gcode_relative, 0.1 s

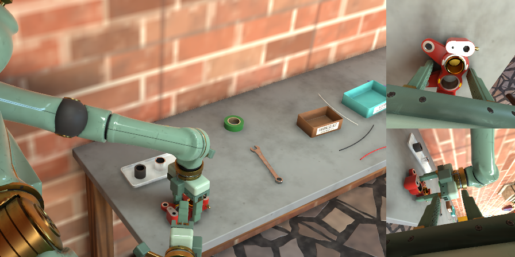R 472 -57 126, 58 81 1, 0 -1 100, 42. L 553 44 21, 1 0 -100, 10 -99 0, 66. Camera -76 -835 1071, 47 65 -59, 83 -55 6

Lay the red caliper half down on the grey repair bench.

T2 G91 G1 X0.0 Y0.0 Z0.0 A0.0 B0.0 C0.0 S67.4
